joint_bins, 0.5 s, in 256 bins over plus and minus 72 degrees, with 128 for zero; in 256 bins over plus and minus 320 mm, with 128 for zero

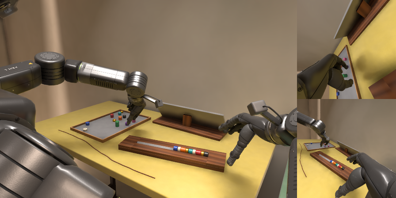R joints 48 53 -9 91 102 -73 -12, 546 -292 134, 1 58 -81, 81 47 34, 96, tips 15 -12 123, 21 106 124, 4 106 125, -13 107 122, -28 104 102. L joints 111 13 -108 71 61 -89 66, 651 145 69, -13 44 -89, -97 -26 1, 23, tips 15 -21 125, 15 -73 126, 6 -44 74, -10 -40 66, -21 -39 59. Torso joints 169. Base. Camera -7 -450 407, 76 59 -27, 61 -79 0

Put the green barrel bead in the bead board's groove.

128 128 128 128 128 128 128 255 128 128 128 128 128 128 128 128 128 128 128 128 128 128 128 122 124 109 113 117 124 108 60 128 128 128 128 128 128 128 128 128 128 128 128 128 128 128 128 128 128 128
